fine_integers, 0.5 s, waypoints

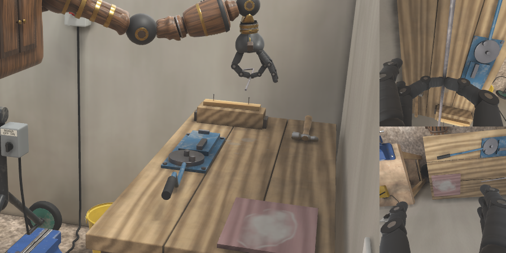R 667 22 637, 0 0 -100, 0 100 0, 126, tips 0 -75 145, 23 74 147, 0 74 147, -23 74 147. L 716 467 318, 11 1 -99, -99 -8 -11, 0, tips 0 12 129, 23 -78 145, 0 -5 132, -23 -78 145. Camera 944 -1423 728, -21 93 -30, 97 23 4
66685,2219,63739,-21,-31402,-5,12610,0,-7530,14509,2303,7363,14674,0,7363,14674,-2303,7363,14674,71637,46710,31769,-22457,20703,-1186,0,0,1156,12925,2303,-7760,14500,0,-544,13168,-2303,-7790,14459

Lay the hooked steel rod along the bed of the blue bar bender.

66633,2254,63784,-10,-31407,4,12610,0,-7528,14510,2303,7360,14675,0,7360,14675,-2303,7360,14675,62046,48611,16122,-21264,20344,-2518,0,0,65,12131,2303,-7767,14494,0,964,12163,-2303,-7780,14467
